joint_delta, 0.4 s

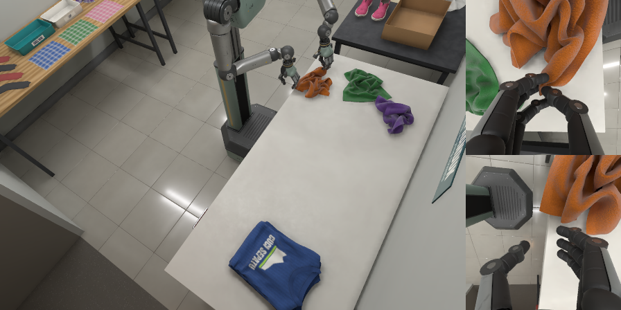R joints -2 10 -55 105 28 -93 19, 327 -1 874, 7 1 -100, 99 14 7, 44, tips 0 -32 145, 23 30 147, 0 30 147, -23 31 146. L joints 38 47 -69 99 -60 -38 100, 465 218 883, 19 -8 -98, -91 37 -20, 1, tips 0 5 144, 23 0 143, 0 -14 149, -23 8 141. Torso joints 934. Base. Camera 939 -1230 2266, -39 38 -84, 83 54 -14

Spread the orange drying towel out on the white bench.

R537550374513541557601501t500500500i500500500m500500500r500500500 L500500500499500500500499t500479487i500503498m500521492r500500499 B500500500
